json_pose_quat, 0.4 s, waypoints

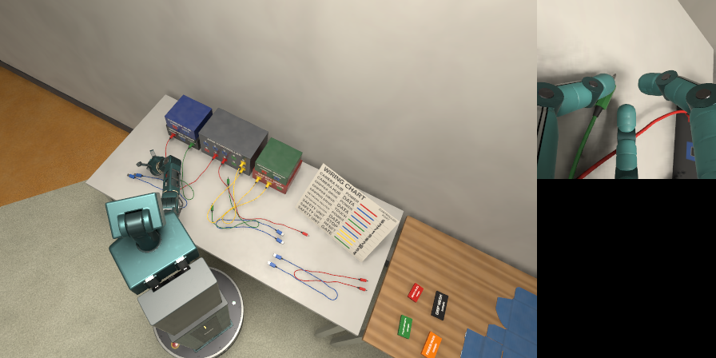R 685 -202 839, 82 -11 -56, 17 -90 41, 25, tips 0 -21 152, 18 11 152, -18 11 152. Base. Camera -364 -35 2449, 34 -33 -88, -58 -81 8
{"arm": {"position": [0.685, -0.202, 0.839], "rotation": [0.150, 0.867, 0.172, 0.443], "gripper": 0.025, "thumb": [0.000, -0.021, 0.152], "index": [0.018, 0.011, 0.152], "middle": [-0.018, 0.011, 0.152]}, "base": [0.000, 0.000, 0.000]}

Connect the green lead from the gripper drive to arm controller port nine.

{"arm": {"position": [0.682, -0.202, 0.818], "rotation": [0.150, 0.867, 0.173, 0.443], "index": [0.019, 0.010, 0.152], "middle": [-0.018, 0.010, 0.153]}}
